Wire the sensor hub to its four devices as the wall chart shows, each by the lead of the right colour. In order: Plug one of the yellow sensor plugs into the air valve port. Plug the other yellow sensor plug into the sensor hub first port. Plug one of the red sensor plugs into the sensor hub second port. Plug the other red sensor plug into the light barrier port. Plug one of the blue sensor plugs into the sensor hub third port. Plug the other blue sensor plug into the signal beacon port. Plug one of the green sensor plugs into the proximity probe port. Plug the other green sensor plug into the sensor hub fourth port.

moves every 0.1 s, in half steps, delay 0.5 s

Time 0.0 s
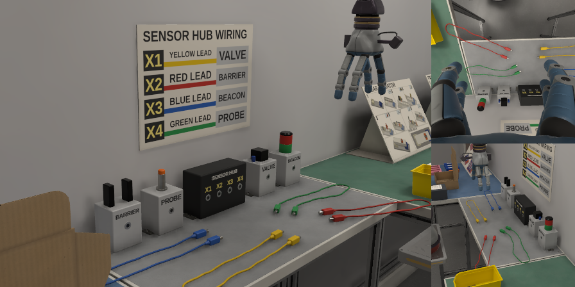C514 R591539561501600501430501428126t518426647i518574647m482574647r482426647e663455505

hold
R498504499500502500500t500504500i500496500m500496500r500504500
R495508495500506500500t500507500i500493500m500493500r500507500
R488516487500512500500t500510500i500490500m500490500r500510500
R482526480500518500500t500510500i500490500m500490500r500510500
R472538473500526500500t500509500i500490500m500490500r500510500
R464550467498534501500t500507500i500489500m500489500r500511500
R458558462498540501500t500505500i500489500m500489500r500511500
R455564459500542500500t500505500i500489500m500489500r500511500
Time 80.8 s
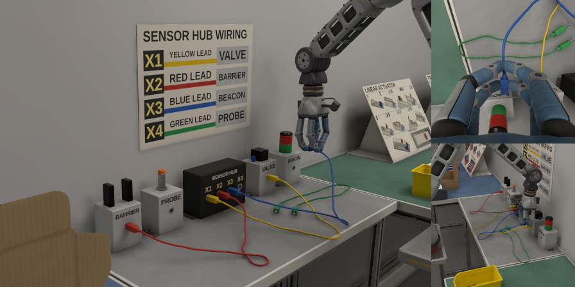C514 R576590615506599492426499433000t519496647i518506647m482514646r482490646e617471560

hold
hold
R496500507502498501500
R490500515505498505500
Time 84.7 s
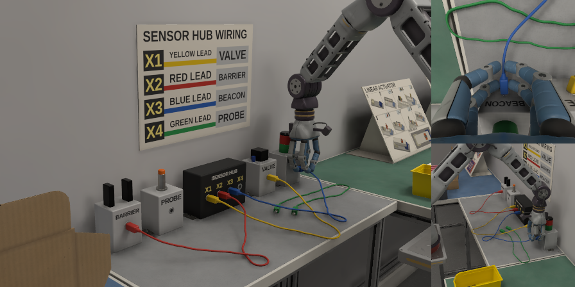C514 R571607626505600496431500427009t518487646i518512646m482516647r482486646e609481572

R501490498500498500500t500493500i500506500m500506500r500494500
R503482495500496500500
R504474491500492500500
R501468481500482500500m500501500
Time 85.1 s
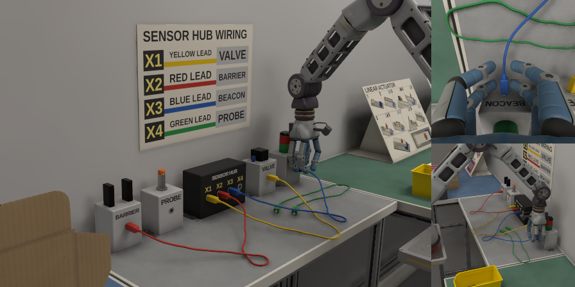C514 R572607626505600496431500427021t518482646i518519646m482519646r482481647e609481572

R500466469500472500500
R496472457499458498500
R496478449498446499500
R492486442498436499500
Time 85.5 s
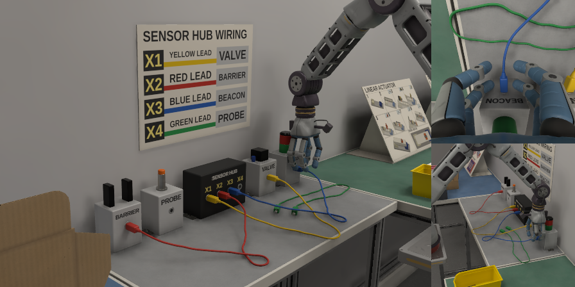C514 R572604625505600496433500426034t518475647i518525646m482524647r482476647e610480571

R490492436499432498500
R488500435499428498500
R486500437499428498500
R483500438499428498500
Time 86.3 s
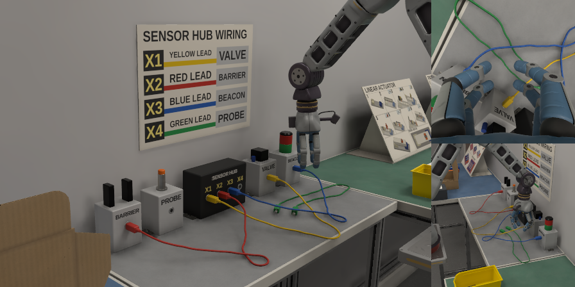C514 R570596605509600500501500400034t518475647i518525646m482525647r482475647e612471556

R475520442502434499500
R477532448501444498500
R482540457499458498500
R486540471500474500500
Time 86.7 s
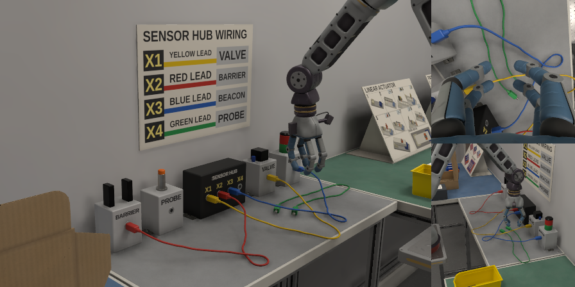C514 R566596592509599506551500414034t518475647i518525646m482525647r482475647e612467548

R490536480500484500500
R493528490
R496518499
R501508502501500502500
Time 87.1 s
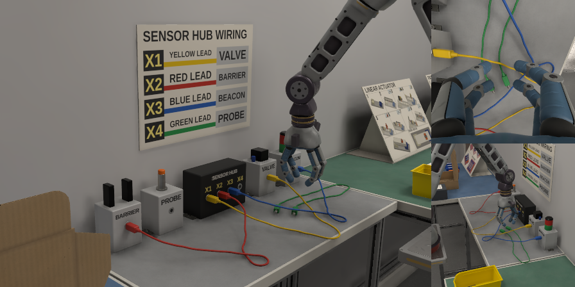C514 R561602581507599510583500445034t518475647i518525646m482525647r482475647e609467542

hold
R500498500
hold
Rt500502500i500499500m500498500r500502500
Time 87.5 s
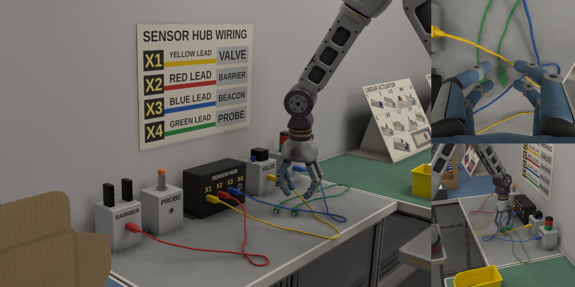C514 R559608577506599511589500454034t518475647i518525646m482525647r482475647e603470542

R496500493500498500500t500501500
R490500486500494500500t500506499i500492498m500492498r500508498
R486504481500492500500t500501500i500499500m500499500r500501500
R486508481500492500500t500501500i500498500m500498500r500502500
R491516484t500506498i500492498m500492498r500508498
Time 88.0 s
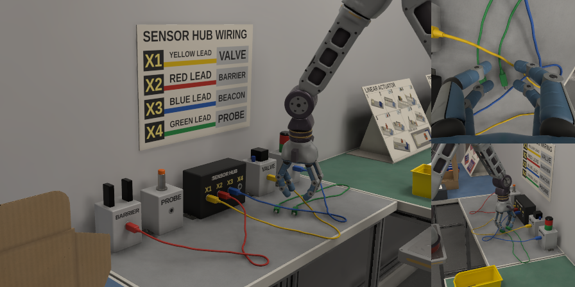C514 R559609578505599511589500454034t518475647i518525646m482525647r482475647e603470543

R495522491500498500500t500500501i500500501m500501501r500499501
R499530496t500499501m500502501r500498501
R500532500t500497501
R501526502
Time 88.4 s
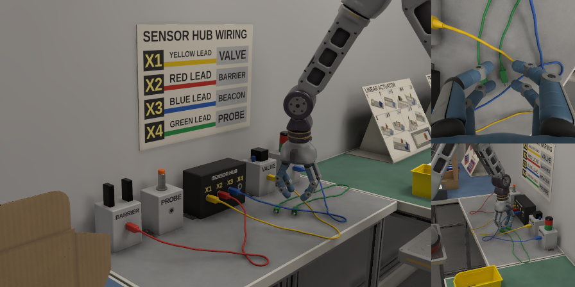C514 R558609575505599511590500457026t518478646i518521645m482520646r482480646e602470542

R501518502i500501500r500499500
R504508507
R510504512m500502500
R511502516
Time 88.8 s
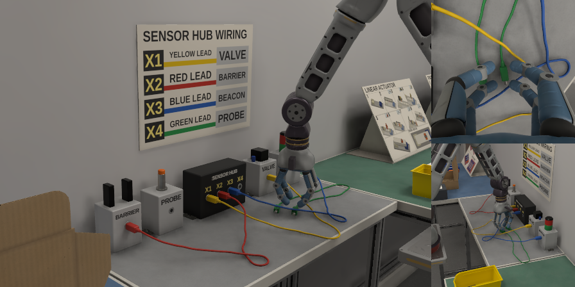C514 R556614573505599511591500459024t518479647i518520646m482519646r482481646e598472542

R509502516
R504502513m500502500
R502504506500498500500
Rm500500501
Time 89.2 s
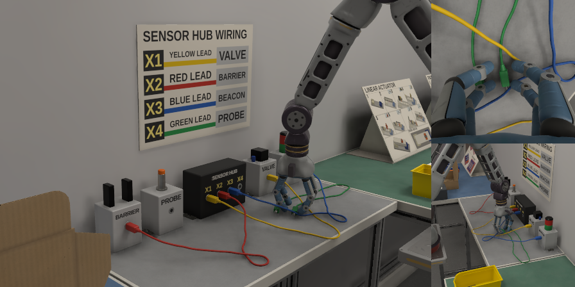C514 R556618574505599511591500459027t518478646i518522647m482520646r482479647e596474544

Rm500499500
Rm500499500
hold
Rt500501500i500498500m500498500r500502500
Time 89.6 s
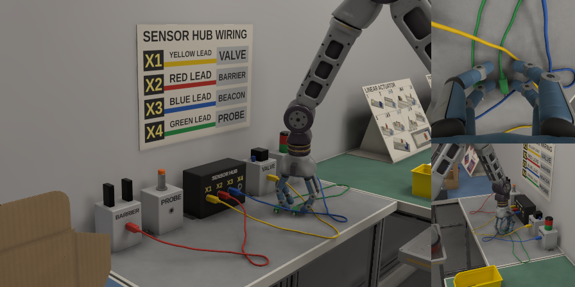C514 R558618577505599511591500459027t518478646i518522647m482522646r482478647e597475546

R499500498t500504500i500495500m500495500r500505500
R499500498500504500500i500495500r500505500
R504500499493524504500t500504500i500495500m500495500r500505500
R508502500484548509500t500504500i500495500m500495500r500506500
R510502499481560514500t500504500i500495500m500495500r500505500
R508502498483558515500t500504500i500495500m500495500r500506500
R506502498490538509500t500504500i500495500m500500499r500501499
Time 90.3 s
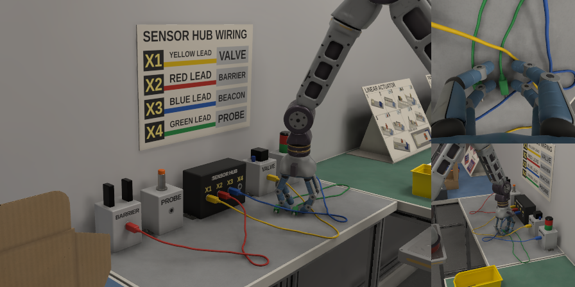C514 R558618577505599511591500460025t518480646i518520647m482520647r482480647e596475546

Rt500505500i500495500m500500499r500500499
Rt500505500i500495500
R500500500500500500500t500505500i500495500
Rt500505500i500495500
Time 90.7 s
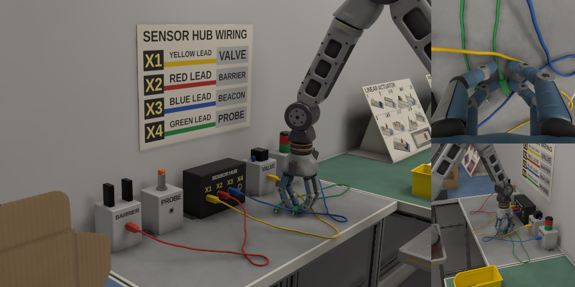C514 R559619576501600501576500436013t518485646i518514647m482515647r482485647e599475549

Rt500505500i500494500
Rt500506500i500494500
Rt500506499
Ri500497499
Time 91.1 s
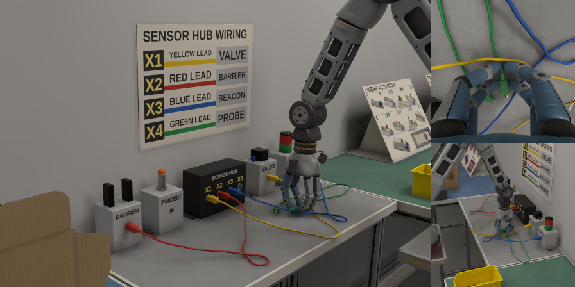C514 R560619576497600497565500424003t519489647i518509647m482516647r482486647e600474551

Rt500512494i500483491m500486495r500515495
Rt500521488i500471482m500473487r500527487
Rt500527483i500462473m500465480r500535480
Rr500533480
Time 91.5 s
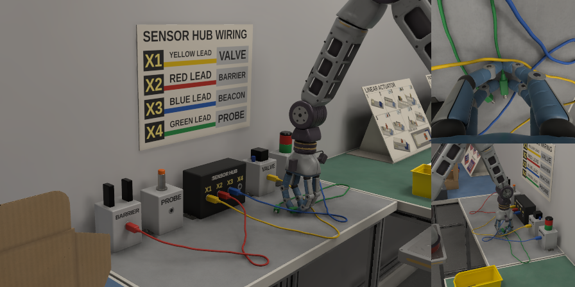C514 R560619576497600497564500424000t519493648i518505648m482516647r482486647e600474550

hold
Rm500467481
hold
hold
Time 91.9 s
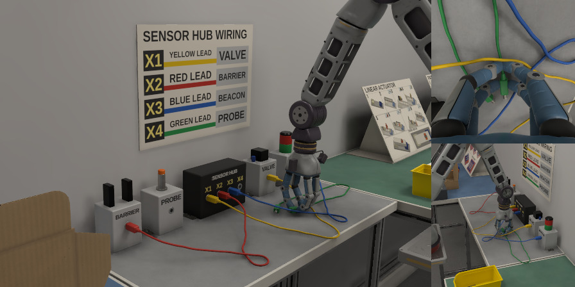C514 R560619576497600497564500424000t519494648i518505648m482514646r482488646e600474550

R500492500
R499482498
R495464495500502500500
R488448493500506500500
R474434482501516498500
R456432469501528498500
R435440454503540495500
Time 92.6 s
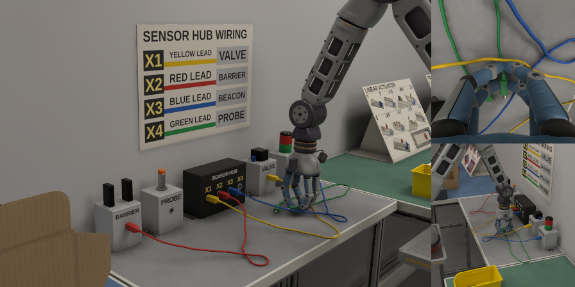C514 R560618576497600497564500424000t519495647i518505648m482513646r482488646e600474550

R418454444502550493500
R400474433502558491500
R392488427502564491500
R385496424499568490500
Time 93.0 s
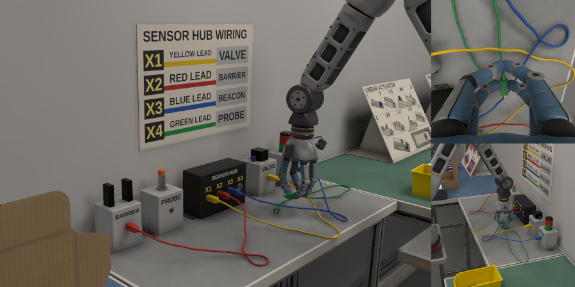C514 R556606573497600498558500419000t519495647i518505648m482513646r482488646e605469545

R385498424499570490500
R383502425498568492500
R386502426498566492500
R387508430496566493500
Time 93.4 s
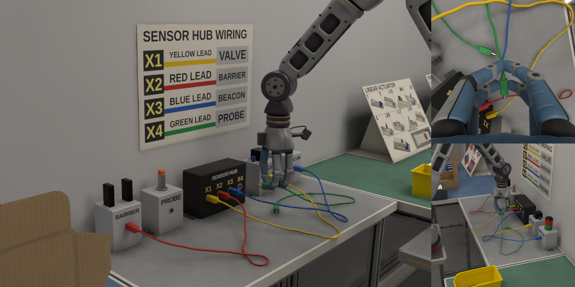C514 R538598561502600501524500403000t519495647i518505648m482513646r482488646e601469536

R394514434494562493500
R410522446495552495500
R428528458495540497500
R453530472498528499500
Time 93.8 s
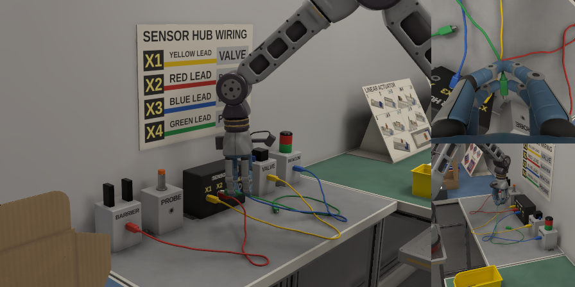C514 R515597544509600498476501403000t519495647i518505648m482513646r482488646e585478530

R472526483498518499500
R486518494
R495512497
R500504500
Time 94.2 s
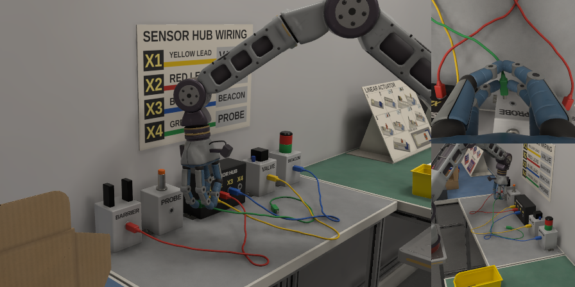C514 R494601531512599491439501421000t519496647i518505648m482513646r482488646e570492526

hold
hold
hold
hold
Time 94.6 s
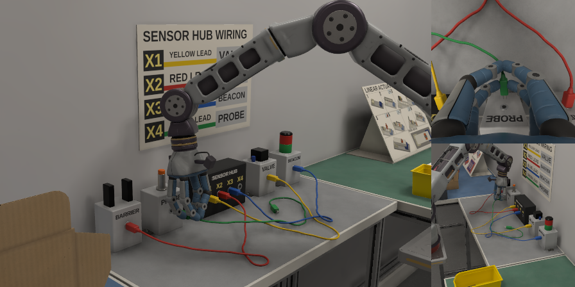C514 R489606528512599489431500428000t519495647i518505648m482513646r482488646e564500525

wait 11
R495500505502504501500
R489500511504506505500
R485500515504506505500
R487500514
R489502511
R490502509
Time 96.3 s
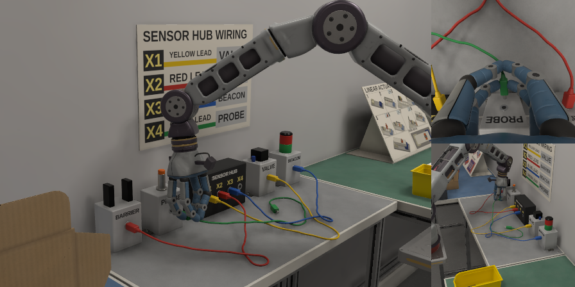C514 R489606528512599489431500428000t519496647i518505648m482513646r482488646e564500525

R494502508
R495502505
R495500505
R495498504
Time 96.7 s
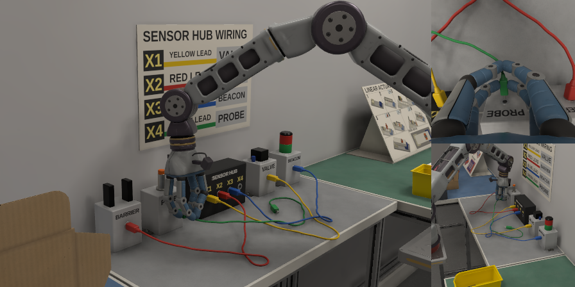C514 R486606530509599490428500430000t519496647i518505648m482513646r482488646e564501525

hold
hold
R497500503
hold
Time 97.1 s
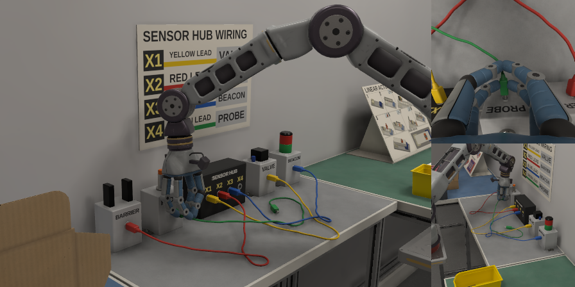C514 R485606532509599490428500430000t519496647i518505648m482513646r482488646e563502526

hold
R493498506
R489498511
R487498514
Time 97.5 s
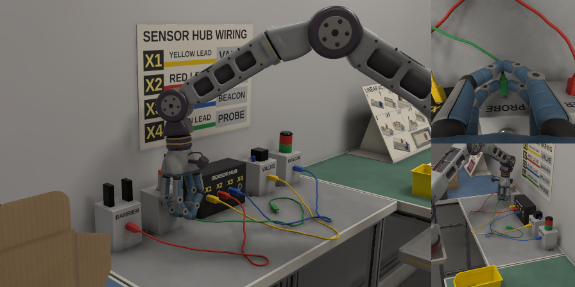C514 R485606532509599490428500430000t519496647i518505648m482513646r482488646e563503527

R485498515
hold
hold
hold
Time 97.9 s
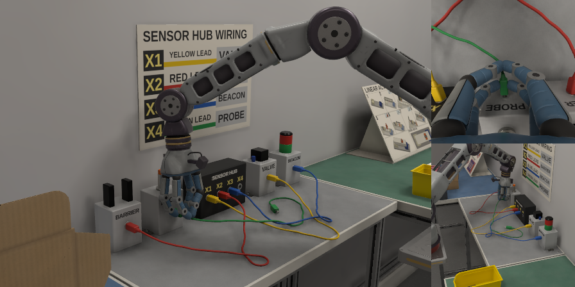C514 R484606533509599490428500430000t519496647i518505648m482513646r482488646e562503527

hold
R499498502
R503500497
hold
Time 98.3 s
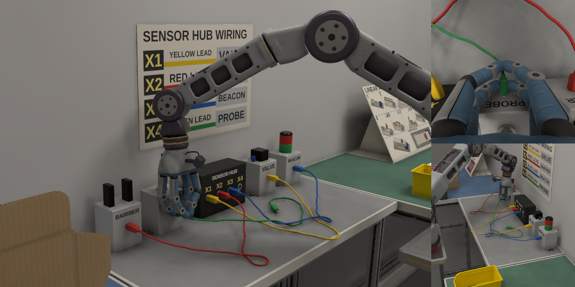C514 R483606534510599490428500430000t519496647i518505648m482513646r482488646e561505527

hold
hold
Rt500522487i500466477m500470484r500530483
R501500502t500508494i500483489m500483492r500517492
Rt500493499i500505497m500499499r500500499
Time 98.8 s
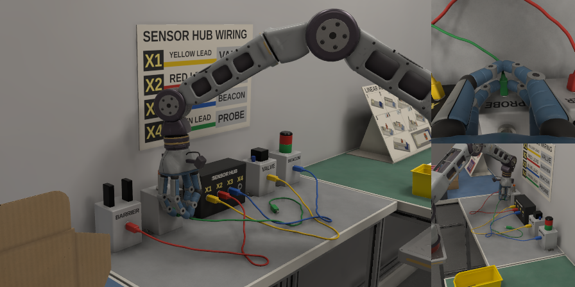C514 R483606534509599490428500430000t519496647i518505648m482513646r482489646e562504527

Rt500487500i500513499m500504501r500494501
R500500500m500504501r500493501
Rm500504501r500494501
Rr500497500
Rm500501500
R500498500t500499500i500502500m500501500
R501494498t500495500i500505500m500504500r500496500
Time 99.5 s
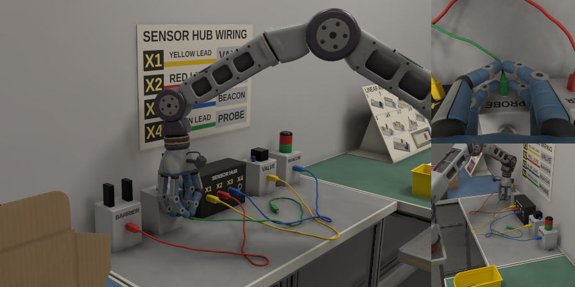C514 R483606534509599490428500430002t519490646i518508645m482515646r482487646e562504527

R503488497t500493500i500507500m500507500r500493500
R505478496502502499500r500494500
R507468496502506499500
R513460496500516500500
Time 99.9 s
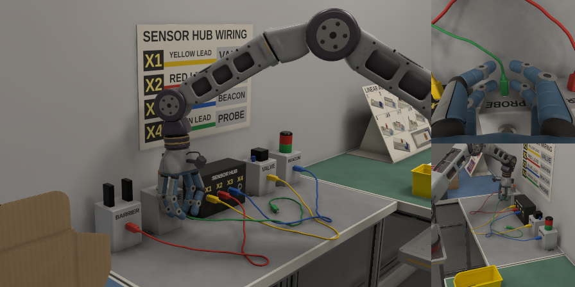C514 R483606534509599490428500430019t519482647i518518647m482519647r482481647e562504527

R521460500500526500500
R529464506501540502500
R536474509502552501500
R541484513502562499500
